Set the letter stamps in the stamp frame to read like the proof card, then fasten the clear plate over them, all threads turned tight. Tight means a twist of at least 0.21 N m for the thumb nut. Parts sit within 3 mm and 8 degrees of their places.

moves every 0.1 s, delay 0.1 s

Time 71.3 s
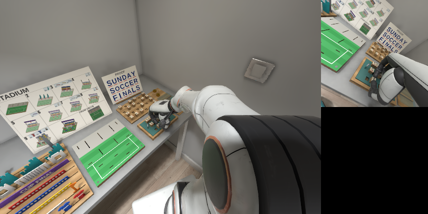C544 R498649375500600500431500572003t525549655i526583657m509564589r486561579l469559572e524530267

Rt500498500
Rt500499500i500502500m500499505r500499502l501498503
R501498500m500499508r500498509l500498505
R501490500i499501500m500499512l501496506
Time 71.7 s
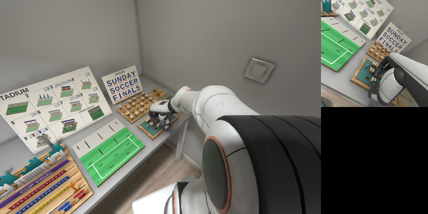C544 R498649375500600500431500572005t524547655i526585657m509562592r486559581l469558574e524530267

R498482502r500499504l501498507
R487477507m499500507r500500503l501500505
R475479514500499499500r500500503l500501504
R465486519l500500503
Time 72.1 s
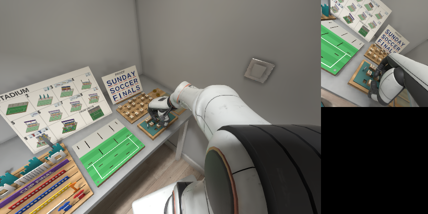C544 R494641377500600500431500572005t524547655i525586657m509561603r486557589l470556582e525531265

R459493522500499500500r500500503
R457497523m500501501r500500503
R457499523
R457501523501499501500m500501501
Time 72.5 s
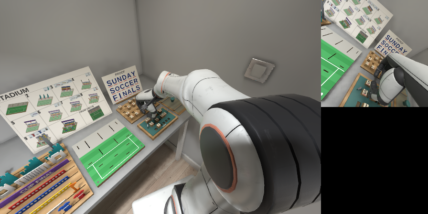C544 R476638387502600499430502571005t524547655i525586657m509561604r486557593l469555584e524530278

R458502522
R458505522501499502500
R462508520
R473512514
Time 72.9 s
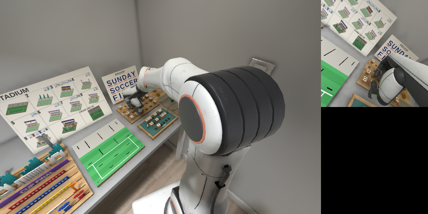C544 R458640396501600499429502570005t524547655i525586657m509562605r486557594l469555584e518531292

R485512508
R495508503
hold
hold
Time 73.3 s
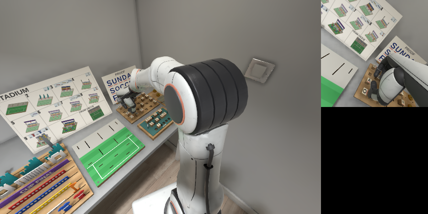C544 R452644400501600499429501570005t524547655i525586657m509562605r486557594l469555584e516532296

hold
R499505497500499500500i501499500
R497510495
R497512495
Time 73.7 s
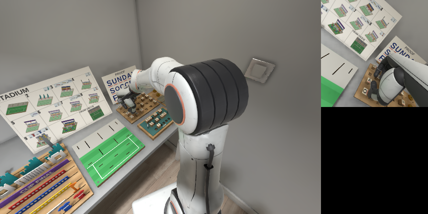C544 R452646399500600499428501570005t524547655i526586657m509562605r486557594l469555584e516533297

R498509497i499500500
R499506499
R500504499
R501502499
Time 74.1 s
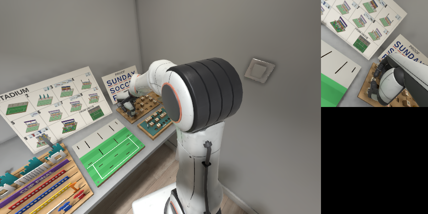C544 R451650398500600500428501570005t524547655i525586657m509562605r486557594l469555584e515533298

hold
hold
Rt500503500i501496500
Rt500505500i501494500
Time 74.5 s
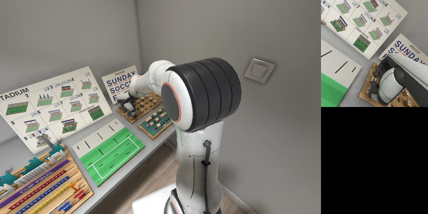C544 R451650398500600499428501570005t525548655i525586657m509562605r486557594l469555584e515533298

hold
Rt500500499i500499499
Rt500502498i500497497m500500499r500500499l501500499
Rt501504497i501495496m500500495r500500496l501501496
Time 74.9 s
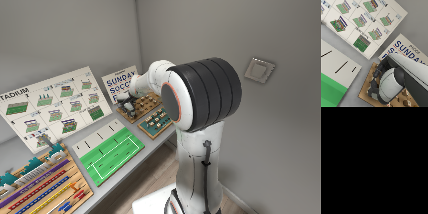C544 R451650398500600500428501570002t524549655i526583657m509562605r486557594l469555584e515533298

Rt501506497i501494497
R501498500m500500495r499500496l501501496
R501495500m500500496r499500496l501501497
R501486499m500500496r500500496l501501497
